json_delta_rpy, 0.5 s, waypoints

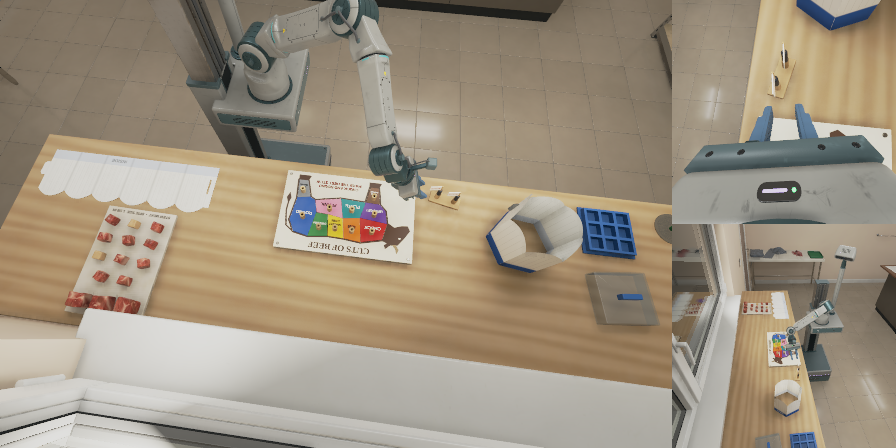R 611 -381 965, 59 11 -80, 17 -98 -1, 32. Base. Camera 411 -833 1827, -4 34 -94, 99 13 0

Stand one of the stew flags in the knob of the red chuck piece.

{"arm": {"position": {"x": 23.2, "y": 21.7, "z": 6.7}, "rotation": {"roll": 0.0, "pitch": 0.1, "yaw": -0.5}}, "base": {"forward": -0.6, "left": 0.0, "turn_left": 0.0}}
